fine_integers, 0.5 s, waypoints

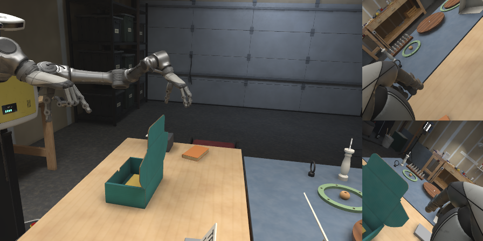R 601 -257 370, 23 8 -97, 91 33 25, 73, tips 9 -10 133, 16 112 134, 7 47 80, -11 44 72. L 774 322 299, 0 -1 -100, -98 22 0, 104, tips 9 10 133, 25 -112 135, 7 -112 136, -12 -113 132. Base. Camera 1142 -935 601, -25 92 -29, 96 27 4
60114,-25734,37036,17119,24425,3071,7310,884,-962,13286,1638,11220,13424,694,4715,8032,-1054,4369,7187,77391,32203,29879,19542,-24475,151,10370,873,1023,13295,2495,-11234,13489,689,-11247,13564,-1169,-11273,13182,0,0,0

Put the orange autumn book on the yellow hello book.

60110,-25723,37039,17121,24430,3071,7303,897,-930,13278,1638,11145,13421,693,4714,8023,-1056,4371,7182,82166,41241,34267,18796,-25141,115,10370,914,1043,13344,2491,-11231,13490,687,-11262,13563,-1172,-11276,13179,2,3,2
